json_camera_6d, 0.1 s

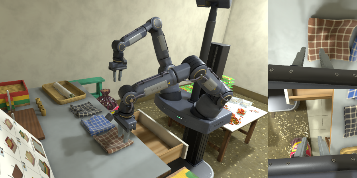R -111 -63 1252, -7 92 39, -80 18 -57, 28. L -51 223 871, -12 89 44, -59 -42 69, 36. Base. Camera 1390, 7 -92 -39
{"right": {"position": [-0.111, -0.063, 1.252], "rotation": [0.599, 0.352, -0.719, -0.797, 0.183, -0.575], "gripper": 0.028}, "left": {"position": [-0.051, 0.223, 0.871], "rotation": [-0.801, 0.179, -0.572, -0.588, -0.419, 0.692], "gripper": 0.036}, "base": [0.000, 0.000, 0.000]}

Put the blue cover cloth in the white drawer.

{"right": {"position": [-0.111, -0.063, 1.252], "rotation": [0.599, 0.352, -0.719, -0.797, 0.184, -0.574], "gripper": 0.028}, "left": {"position": [-0.052, 0.225, 0.872], "rotation": [-0.801, 0.178, -0.571, -0.587, -0.419, 0.693], "gripper": 0.036}, "base": [0.000, 0.000, 0.000]}
